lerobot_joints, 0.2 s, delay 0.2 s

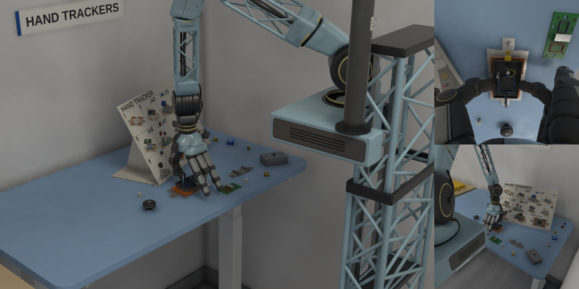R joints -34 54 -19 121 62 18 144, 552 148 880, -3 -1 -100, -100 5 3, 46, tips 0 -36 159, 30 107 171, 0 33 161, -30 107 171. Torso joints 694. Base. Camera -758 1565 1791, 60 -71 -38, -77 -64 0
{"j1.pos": -33.5, "j2.pos": 54.1, "j3.pos": -19.2, "j4.pos": 120.6, "j5.pos": 61.7, "j6.pos": 18.0, "j7.pos": 143.9, "grip.pos": 30, "thumb_x.pos": 0.0, "thumb_y.pos": -36.1, "thumb_z.pos": 159.1, "index_x.pos": 30.3, "index_y.pos": 106.9, "index_z.pos": 171.1, "middle_x.pos": 0.0, "middle_y.pos": 33.3, "middle_z.pos": 161.0, "ring_x.pos": -30.3, "ring_y.pos": 106.9, "ring_z.pos": 171.1, "t1.pos": 693.6, "forward.pos": 0.0, "left.pos": 0.0, "turn_left.pos": 0.0}

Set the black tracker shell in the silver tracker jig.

{"j1.pos": -33.7, "j2.pos": 54.4, "j3.pos": -18.8, "j4.pos": 120.4, "j5.pos": 62.0, "j6.pos": 17.7, "j7.pos": 144.0, "grip.pos": 20, "thumb_x.pos": 0.0, "thumb_y.pos": -31.1, "thumb_z.pos": 157.1, "index_x.pos": 30.3, "index_y.pos": 109.4, "index_z.pos": 169.6, "middle_x.pos": 0.0, "middle_y.pos": 26.3, "middle_z.pos": 158.3, "ring_x.pos": -30.3, "ring_y.pos": 109.4, "ring_z.pos": 169.6, "t1.pos": 693.5, "forward.pos": 0.0, "left.pos": 0.0, "turn_left.pos": 0.0}
